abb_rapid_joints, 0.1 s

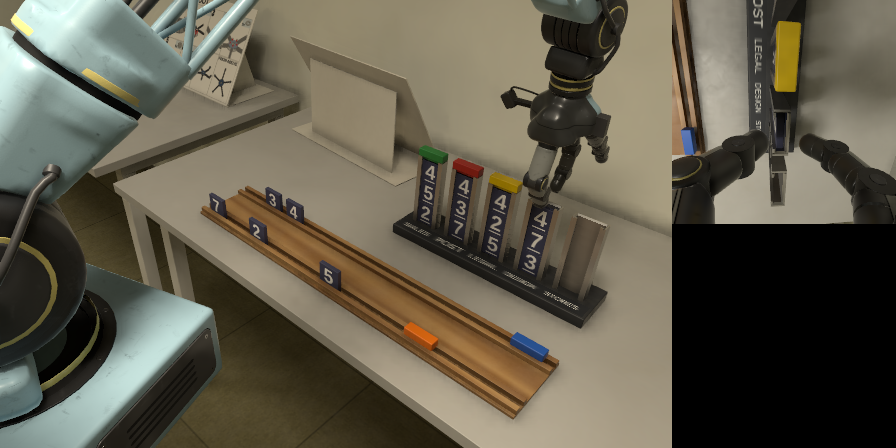R joints 29 45 3 87 -1 41 -8, 760 -354 204, 11 -3 -99, 94 -31 12, 29, tips 0 -27 176, 30 122 159, 0 25 178, -30 122 159. Torso joints 546. Camera -118 -383 678, 74 36 -56, 43 -90 0
MoveAbsJ [29.4,45.0,3.1,87.4,-1.2,41.1,-8.0], vmax, fine, tool0;
g_MoveTo 28.7;
Set_thumb [0.0,-26.9,175.6];
Set_index [30.3,122.5,158.9];
Set_middle [0.0,25.2,177.9];
Set_ring [-30.3,122.0,158.8];
Set_torso [546.0];

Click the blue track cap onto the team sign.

MoveAbsJ [30.3,42.3,3.3,90.9,-1.0,40.5,-8.8], vmax, fine, tool0;
g_MoveTo 33.9;
Set_thumb [0.0,-29.2,175.6];
Set_index [30.3,124.3,157.6];
Set_middle [0.0,27.4,178.0];
Set_ring [-30.3,124.3,157.1];
